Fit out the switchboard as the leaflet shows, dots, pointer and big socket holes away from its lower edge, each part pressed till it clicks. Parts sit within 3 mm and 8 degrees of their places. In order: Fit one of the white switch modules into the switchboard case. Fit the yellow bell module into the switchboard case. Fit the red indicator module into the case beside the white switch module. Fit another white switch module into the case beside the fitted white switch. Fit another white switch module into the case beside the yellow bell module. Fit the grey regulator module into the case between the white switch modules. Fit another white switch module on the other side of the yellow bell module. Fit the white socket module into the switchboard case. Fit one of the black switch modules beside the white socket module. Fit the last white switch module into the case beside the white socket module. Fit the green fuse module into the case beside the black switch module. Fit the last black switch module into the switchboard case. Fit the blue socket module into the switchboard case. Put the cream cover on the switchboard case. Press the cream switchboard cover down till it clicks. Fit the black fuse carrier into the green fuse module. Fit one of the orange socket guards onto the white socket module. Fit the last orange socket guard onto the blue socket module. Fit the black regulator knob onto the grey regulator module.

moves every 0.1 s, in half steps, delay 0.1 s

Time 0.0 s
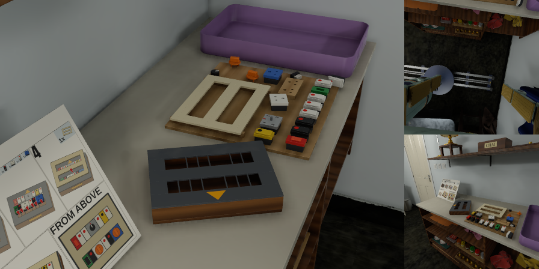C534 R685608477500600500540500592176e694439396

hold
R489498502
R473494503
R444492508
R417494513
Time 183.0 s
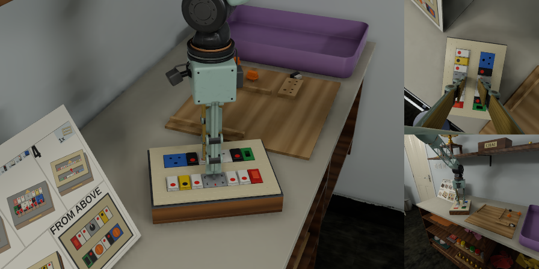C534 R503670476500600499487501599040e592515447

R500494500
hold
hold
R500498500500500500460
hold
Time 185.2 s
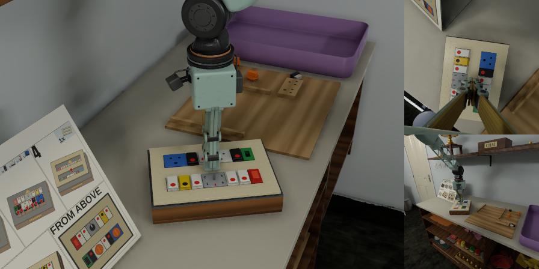C534 R503673475500600499487501599000e592517447

R500518500
R500522500
R500526500
R500530500
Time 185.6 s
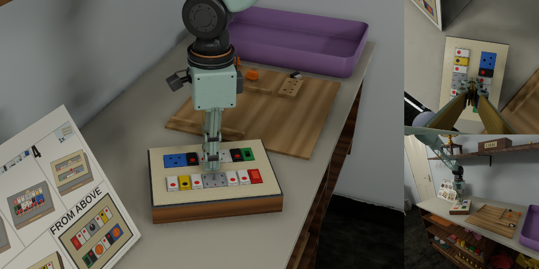C534 R503673476500600499487501599000e591517447

R500534500
R500538500
R498504501
hold
hold
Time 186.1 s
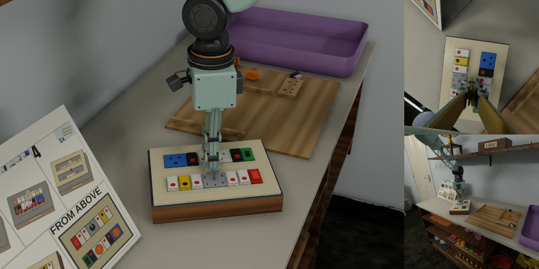C534 R503673476500600499487501599000e591517447

hold
hold
hold
R502496499
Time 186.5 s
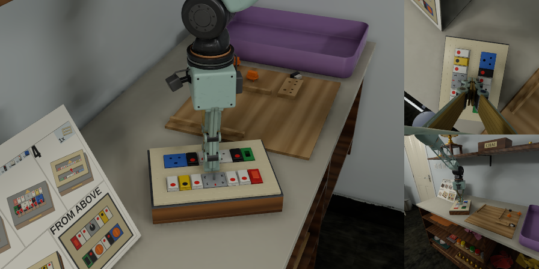C534 R503673476500600499487501599000e591517447

R502490499
R500484500
R500482500
hold
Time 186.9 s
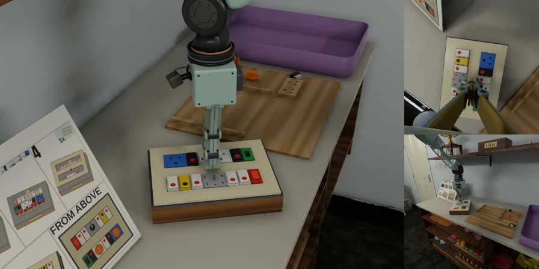C534 R503671476500600499487501599000e592515447

R500496500
hold
R500500500
R501498502500500500537
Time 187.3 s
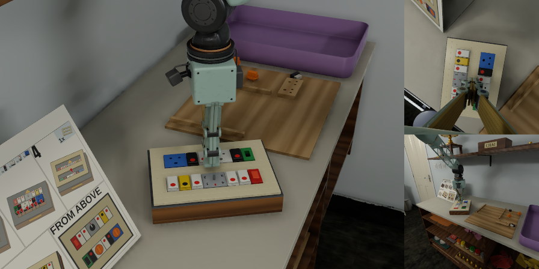C534 R503670476500600499487501599000e592515447

R504492509
R511486522500498500500
R527484547500494500500
R540488575500492500500
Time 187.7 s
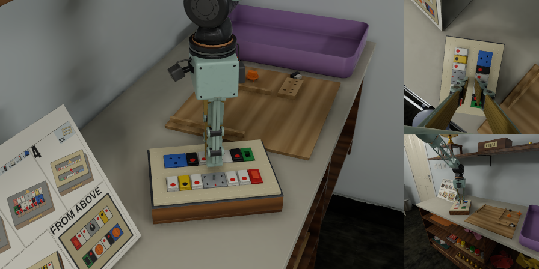C534 R504668479500600499486501599028e593514448

R552492598500490500500
R560494612500486500500
R564498617500484500500
R563498620500486500500
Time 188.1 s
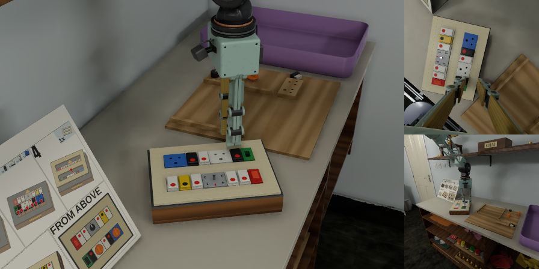C534 R515667499500600499477501597037e600510459

R563498620502486499500
R563500620502486499500
R564500617502486499500
R563502620502486499500
